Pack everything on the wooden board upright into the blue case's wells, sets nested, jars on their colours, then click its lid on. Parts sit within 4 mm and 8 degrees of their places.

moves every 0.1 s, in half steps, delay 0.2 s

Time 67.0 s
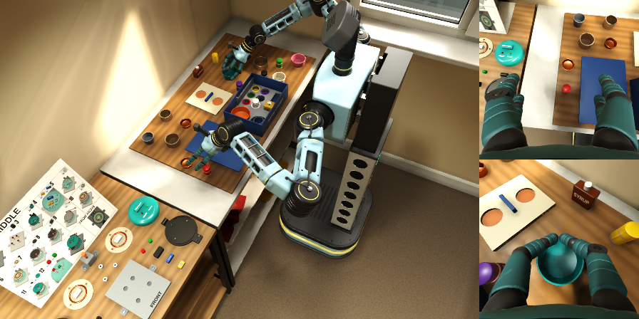C555 R462815602432571482475500597000t519492631i519508631m481553631r481447632e570747622 L446777453444579524539500592112t519566631i519434631m481434631r481566631e530749386

Rm500493501r500504500
Rm500494500r500503500
Rm500494500r500503500
Rm500493500r500504500
Rm500493500
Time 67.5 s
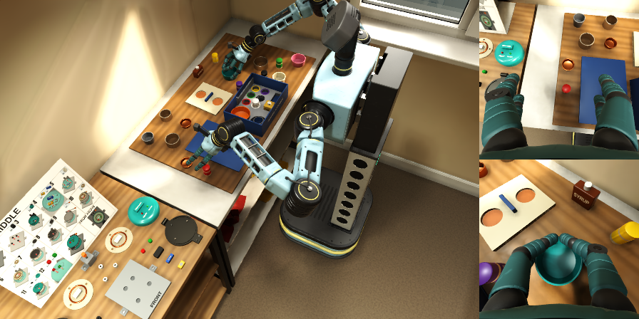C555 R462815602432571482475500597000t519492631i519508631m481545632r481453632e570747622 L446777453444579524539500592112t519566631i519434631m481434631r481566631e529749386

hold
Rm500493500
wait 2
R502468501
R503436499
R504402495500498500500
R506386487e519454500
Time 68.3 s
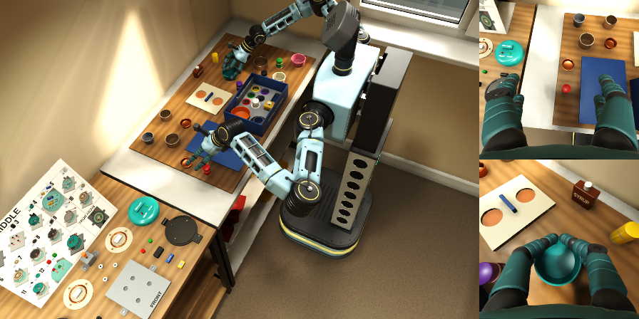C555 R462814602432571482475500597000t519492631i519508631m481543632r481452632e570747622 L446777453444579524539500592112t519566631i519434631m481434631r481566631e529749386

R509386465e512450495
R513400439500496500500e509446490
R518432409
R522458390500496500500
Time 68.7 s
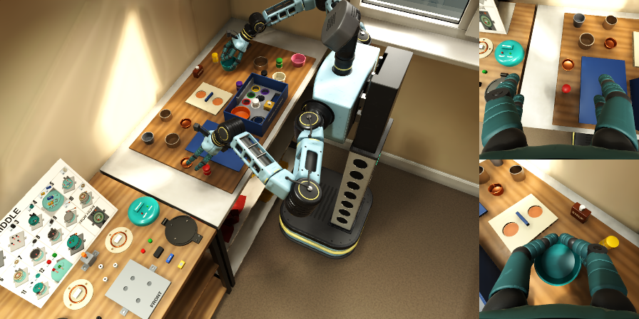C555 R462799601432571482474500597000t519492631i519508631m481543632r481452632e574739622 L446777453444579524539500592112t519566631i519434631m481434631r481566631e530749386

R524482379498496499500
R525492376498496499500
R525498376498496499500
R527500374500496500500
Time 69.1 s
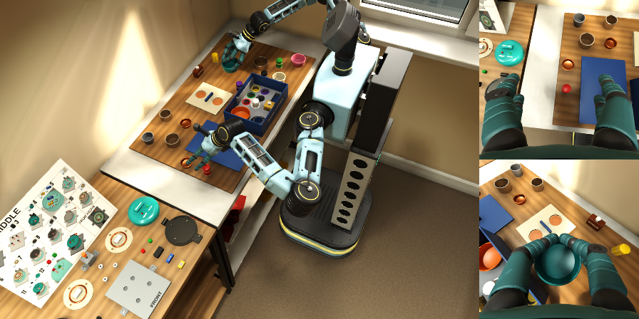C555 R466787582432571480472500596000t519492631i519508631m481543632r481452632e573731619 L446777453444579524539500592112t519566631i519434631m481434631r481566631e529749386

R527500374500494500500e457468463
R527500374
R527500376498496499500
R525500380
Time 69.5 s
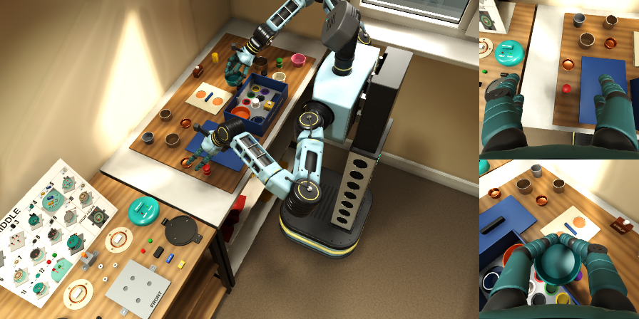C555 R470787560433571479470500595000t519492631i519508631m481543632r481452632e567725614 L446777453444579524539500592112t519566631i519434631m481434631r481566631e529749386

R523506396498496499500
R518514418
R513524447
R508526473e477510486
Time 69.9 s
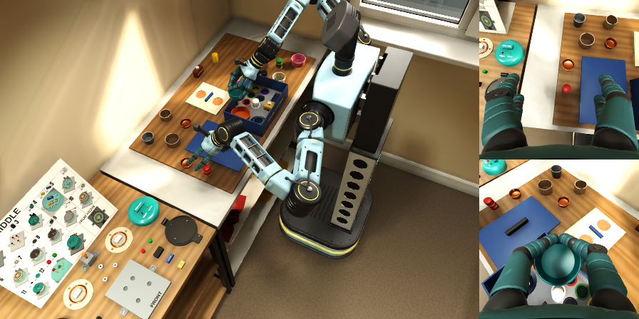C555 R474787539434571478468500595000t519492631i519508631m481543632r481452632e557722606 L446777453444579524539500592112t519566631i519434631m481434631r481566631e529749386

R505520491e487506494
hold
hold
R504500501
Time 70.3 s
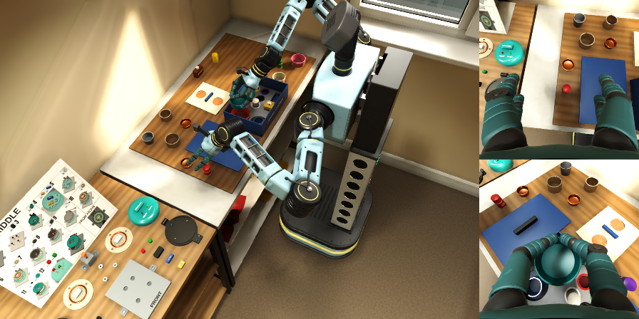C555 R475791532434571477467500594000t519492631i519508631m481543632r481452632e553723603 L446777453444579524539500592112t519566631i519434631m481434631r481566631e529749386

hold
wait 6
R503512503499500502500
R503528503501498503500
R503546503
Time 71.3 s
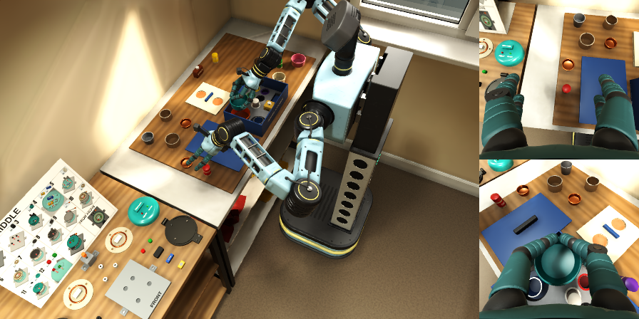C555 R475792532434571477467500594000t519492631i519508631m481543632r481452632e552723603 L446777453444579524539500592112t519566631i519434631m481434631r481566631e529749386

R502556501
R502556501
R502548501
R504538501
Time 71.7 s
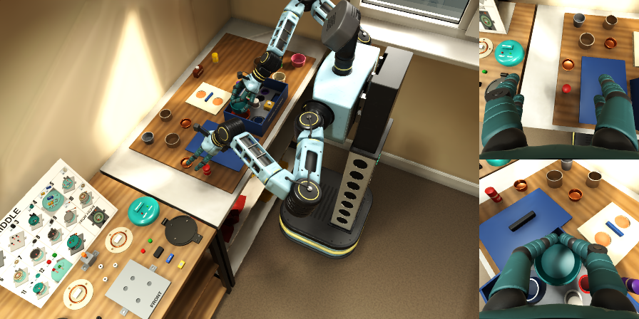C555 R475799532433571476466500594000t519492631i519508631m481543632r481452632e550728604 L446777453444579524539500592112t519566631i519434631m481434631r481566631e529749386

R504530501e492520499
R504526501e492516498
R502524501e492516498
R502522501e492516498
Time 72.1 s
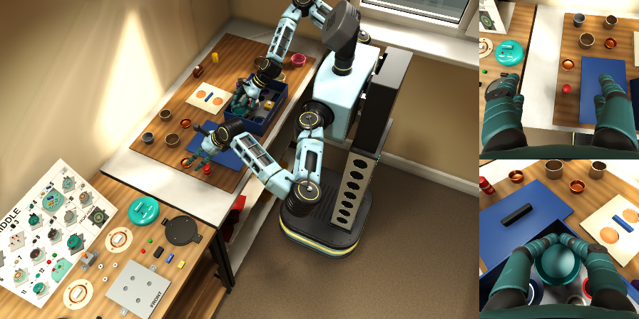C555 R475806532433571476466500594000t519492631i519508631m481543632r481452632e548734604 L446777453444579524539500592112t519566631i519434631m481434631r481566631e529749386

R502520501
R504514501
hold
hold
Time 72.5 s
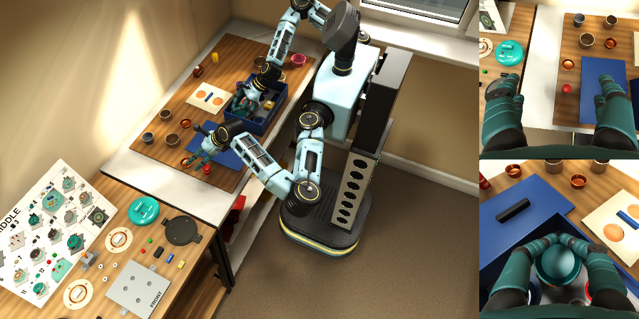C555 R475811532433571476466500594000t519492631i519508631m481543632r481452632e547737604 L446777453444579524539500592112t519566631i519434631m481434631r481566631e529749386

hold
Rm500502500r500496500
Rm500503500
R502498501m500504500r500495500
Rm500502500r500498500
